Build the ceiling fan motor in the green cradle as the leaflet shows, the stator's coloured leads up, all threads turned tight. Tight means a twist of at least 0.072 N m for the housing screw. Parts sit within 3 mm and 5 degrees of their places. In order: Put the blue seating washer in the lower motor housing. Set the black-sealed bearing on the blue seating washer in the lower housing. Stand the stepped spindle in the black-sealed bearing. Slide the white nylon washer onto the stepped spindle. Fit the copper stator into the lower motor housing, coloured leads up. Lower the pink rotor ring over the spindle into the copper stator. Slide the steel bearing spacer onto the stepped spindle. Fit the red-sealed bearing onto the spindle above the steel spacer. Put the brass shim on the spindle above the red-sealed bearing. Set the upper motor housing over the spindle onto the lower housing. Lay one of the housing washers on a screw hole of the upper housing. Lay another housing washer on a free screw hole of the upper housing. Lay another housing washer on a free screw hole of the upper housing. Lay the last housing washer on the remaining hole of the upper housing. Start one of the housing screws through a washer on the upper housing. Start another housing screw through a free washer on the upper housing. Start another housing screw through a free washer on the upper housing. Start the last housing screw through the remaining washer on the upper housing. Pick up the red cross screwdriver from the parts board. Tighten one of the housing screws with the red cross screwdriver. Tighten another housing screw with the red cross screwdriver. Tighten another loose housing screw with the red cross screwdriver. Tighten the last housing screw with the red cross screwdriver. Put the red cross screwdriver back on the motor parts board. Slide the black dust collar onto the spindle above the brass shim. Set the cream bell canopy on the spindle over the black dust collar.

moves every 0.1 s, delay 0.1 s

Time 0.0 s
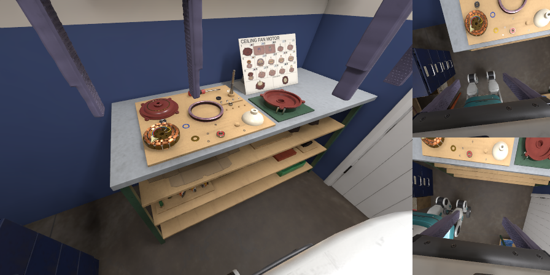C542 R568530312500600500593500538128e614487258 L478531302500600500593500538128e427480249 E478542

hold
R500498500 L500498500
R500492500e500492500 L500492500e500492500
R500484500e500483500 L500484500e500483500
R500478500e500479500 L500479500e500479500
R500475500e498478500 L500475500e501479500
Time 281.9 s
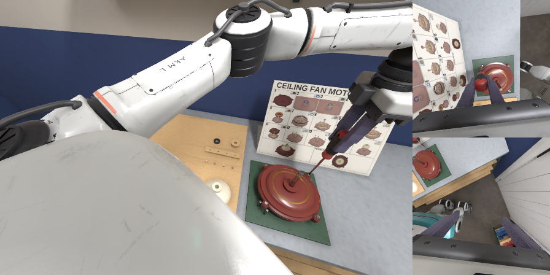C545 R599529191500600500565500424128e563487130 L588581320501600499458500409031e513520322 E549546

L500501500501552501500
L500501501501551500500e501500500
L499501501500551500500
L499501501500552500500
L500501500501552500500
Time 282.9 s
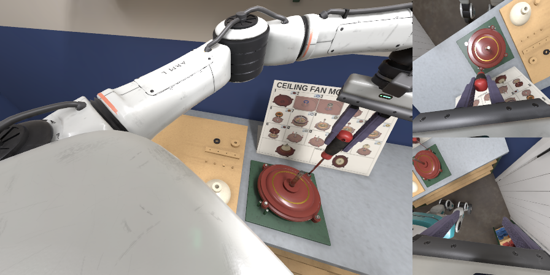C545 R599529191500600500565500424128e563486130 L588581320500600500435501576031e513522322 E549546

L500500500501548500500
L501498500501530500500
L500496500500506500500
L500495500500479500500
L500497500500458500500e499495499
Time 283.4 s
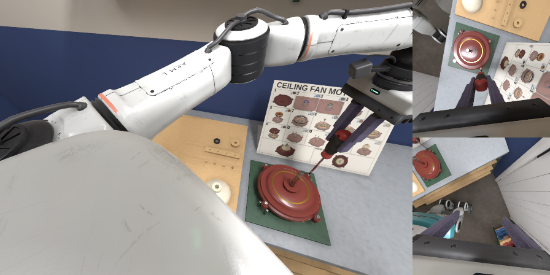C545 R599529191500600500565500424128e563486130 L588580320500600500478500597031e513523322 E549546

L501499500500449500500
L501500500500448500500
L500500500500449500500e500497499
L499500500500449500500
L500499499500448500500
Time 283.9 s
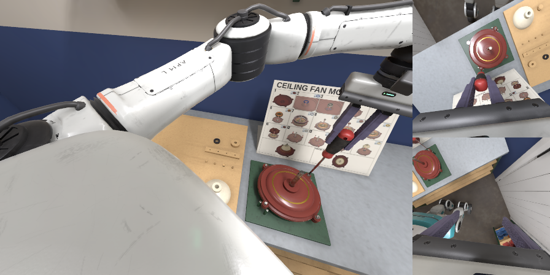C545 R599529191500600500565500424128e563486130 L588579320500600500407500537031e513521322 E549546

L500500500500448500500e501497499
L500500500500448500500
L500499500500448500500
L500500500500448500500e500496498
L500500500499448500500
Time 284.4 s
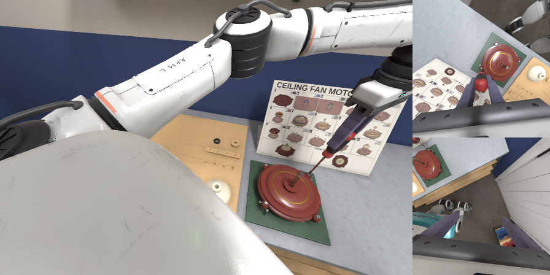C545 R599529191500600500565500424128e563486130 L588579320500600500419500442031e513519321 E549546

L500499500500448500500
L499500500500448500500e500495499
L499500499500448500500
L500499500499448500500
L500500500499448500500
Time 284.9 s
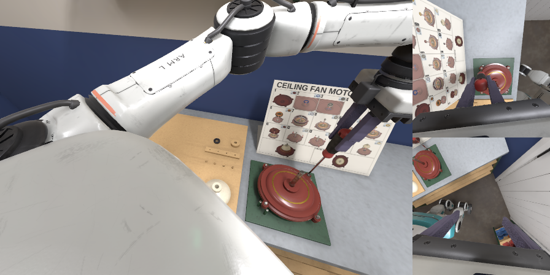C545 R599529191500600500565500424128e563486130 L588579320500600500506500400031e513518321 E549546

L500500500500448500500e500496499
L500500500500448500500
L500499500500448500500
L500500500500448500500e500495498
L500500500500448500500
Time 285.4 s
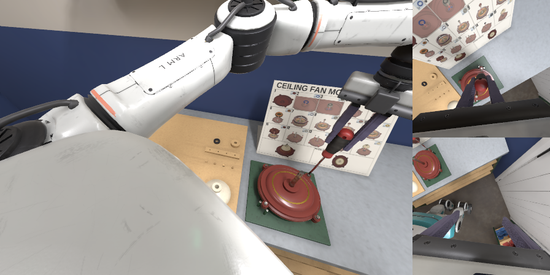C545 R599529191500600500565500424128e563487130 L588580320500600500587500451031e513516320 E549546

L500499500500448500500
L500500500500452500500e499496498
L500503500500471499500
L500505500500494499500
L500504500500521500500
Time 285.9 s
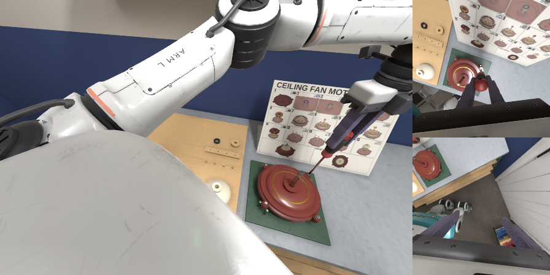C545 R599529191500600500565500424128e563486130 L588580320501600500597499524031e513515320 E549546

L500502500500542501500
L500502500500550501500
L500502500500552500500e500502501
L499501500500553500500
L500501500500553500500
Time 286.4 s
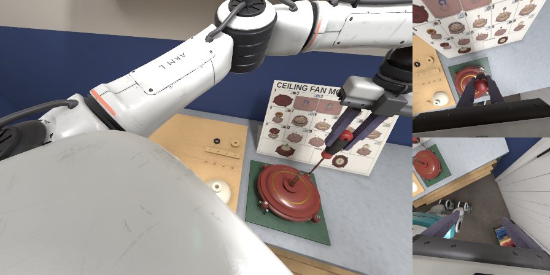C545 R599529191500600500565500424128e563486130 L588580320501600500584500446031e513517321 E549546

L500501501500553501500
L500501500500552501500e501502499
L499501500500552500500
L499501500500552500500
L500501500500552500500
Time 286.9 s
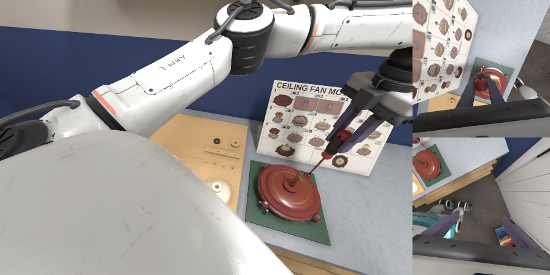C545 R599529191500600500565500424128e563487130 L588581320501600500498500400031e513519322 E549546

L500501500501552501500e501500498
L500501500501552501500
L500501501500552500500
L500501501500552500500
L500501501500552500500e500501500
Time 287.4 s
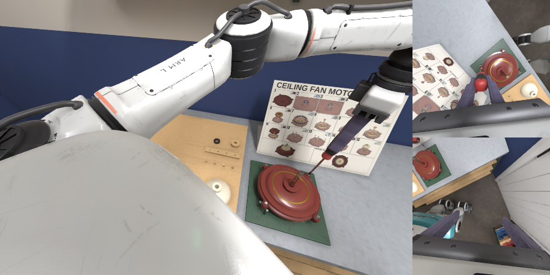C545 R599529191500600500565500424128e563486130 L588581320500600499415500448031e513521322 E549546

L500501500501552500500
L500501500501551500500
L500501500501551500500
L500501501500552500500e500501500
L500501501500552500500
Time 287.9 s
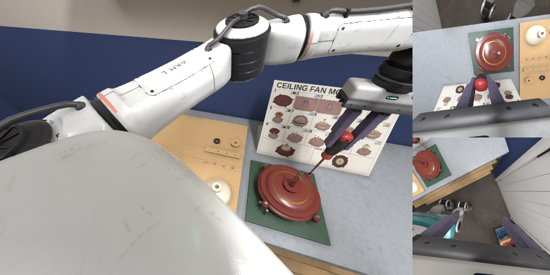C545 R599529191500600500565500424128e563487130 L588581320500600500410500543031e513522322 E549546

L500501500501552500500
L500501500501552500500
L500501501500548500500e501500500
L500501501500530500500
hold
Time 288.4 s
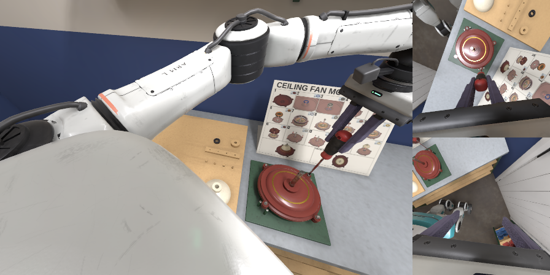C545 R599529191500600500565500424128e563486130 L588581320500600500481501598031e513523322 E549546

hold
L500501500500500500500
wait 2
L500498500
L500496500500496500500
L500495500500478500500
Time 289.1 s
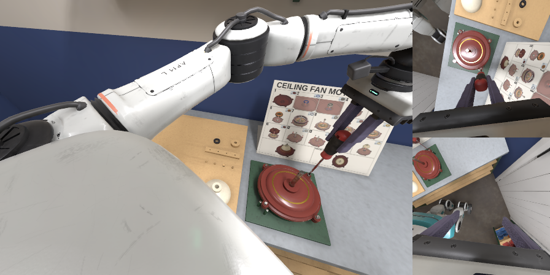C545 R599529191500600500565500424128e563486130 L588580320500600500482500598031e513522322 E549546

L500497500500458500500
L501499500500450500500e501496498
L501500500500448500500
L500499500500448500500
L499500500500448500500e500497500
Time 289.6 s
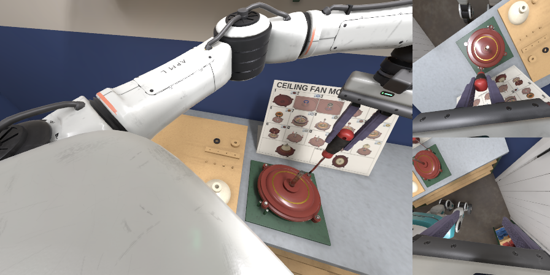C545 R599529191500600500565500424128e563486130 L588579320500600500411501546031e513521322 E549546

L500500500500448500500
L500499500500448500500
L500500500500448500500e500497499
L500500500500448500500
L500499499500449500500
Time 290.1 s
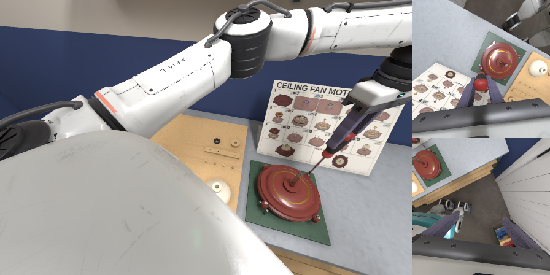C545 R599529191500600500565500424128e563486130 L588580320500600500413500450031e513520322 E549546

L500500500500449500500e500496498
L500500500500448500500
L500499500499448500500
L500500500499448500500
L499500500500448500500e500495499
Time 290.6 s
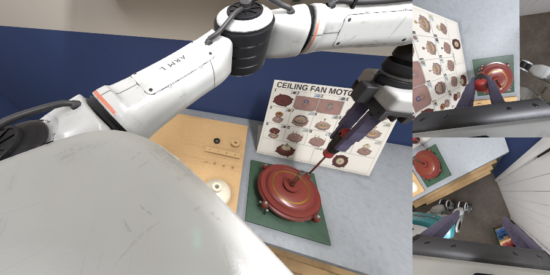C545 R599528191500600500565500424128e563486130 L588579320500600500495500400031e513519321 E549546

L500500500500448500500
L500499500500448500500
L500500500500448500500e501496498
L500500500500448500500
L500499500500448500500
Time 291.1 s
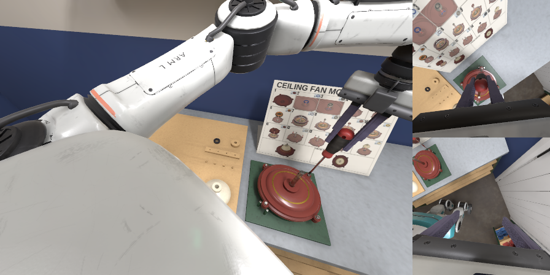C545 R599529191500600500565500424128e563486130 L588579320500600500582500442031e513517320 E549546

L500500500500448500500e498495498
L500500500500448499500
L500500500500452499500
L499503500499470500500
L500505500499493500500
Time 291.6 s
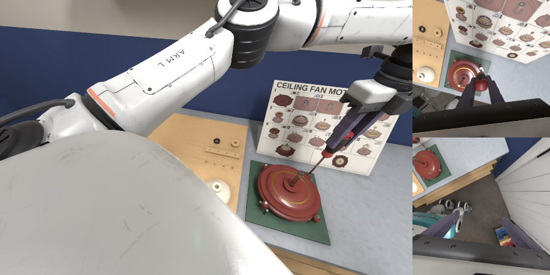C545 R599529191500600500565500424128e563486130 L588580320500600500597500524031e513515320 E549546

L500504500500519500500
L500501500500539500500e500501500
L500501500500548500500
L500501500500549500500
L500501500500549500500
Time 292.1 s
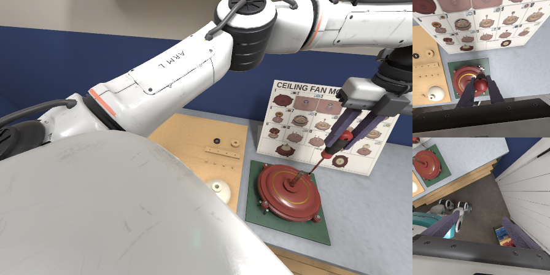C545 R599529191500600500565500424128e563486130 L588581320500600500591499458031e513517321 E549546

L500501500500549500500e501501500
L500501500500548500500
L500501500501548500500
L500501500501548500500
L500501500500548501500
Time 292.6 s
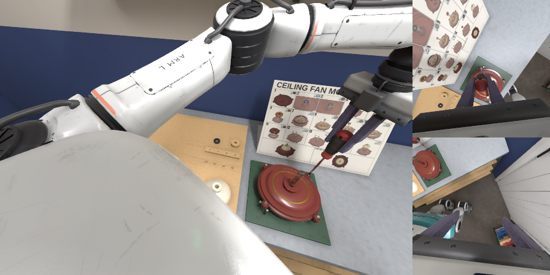C545 R599529191500600500565500424128e563486130 L588581320501600500521500402031e513519322 E549546

L500501501500549501500e501502499
L499501500500549500500
L499501500500548500500
L500501500501548500500e501502500
L500501500501549501500
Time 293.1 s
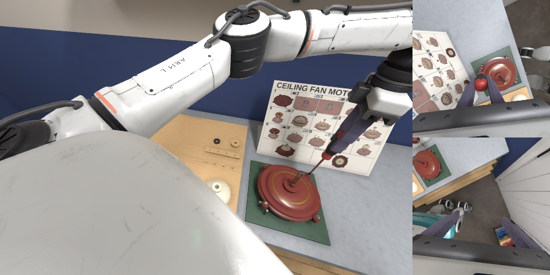C545 R599529191500600500565500424128e563487130 L588581320501600499433500425031e513520322 E549546

L500501500501549501500
L500501501500548500500e500501500
L499501501500548500500
L500501500501549500500
L500501500501546500500
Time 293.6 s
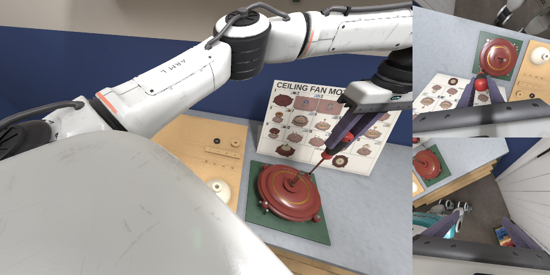C545 R599529191500600500565500424128e563486130 L588581320500600500400500509031e513522322 E549546

L500501501500528500500
L500501501500510500500
hold
hold
L499494496501497500500
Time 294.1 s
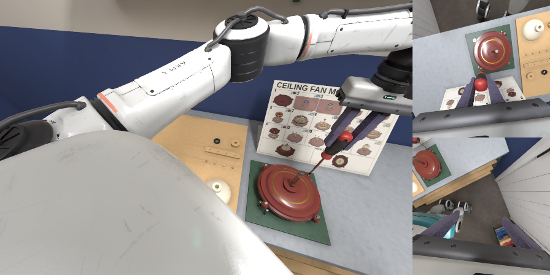C545 R599529191500600500565500424128e563486130 L588581320500600499406501533031e513522322 E549546

L498487492501494500500e499490498
L496484485500489501500e498486496
L494490480499484501500
L494494479499483500500
L493495479500483500500
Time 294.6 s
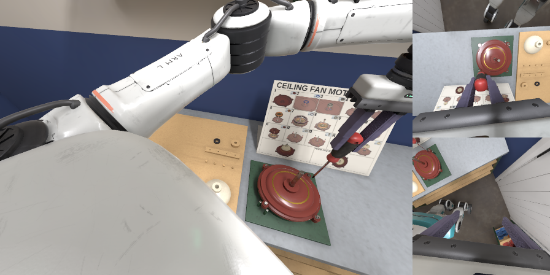C545 R599529191500600500565500424128e563486130 L586576312500600500401500511031e512518322 E549546

L493496478500483500500
L494497478499482500500
L494499478499482500500
L494500478500483500500
L493502477500483500500
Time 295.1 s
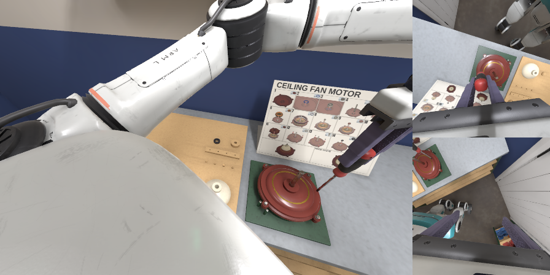C545 R599529191500600500565500424128e563486130 L582574299500600500403501477031e511515322 E549546

L493503477499483500500e500495498
L494504479499483501500e501494496
L495504480500483501500
L495504482500485500500
L495504485500484500500
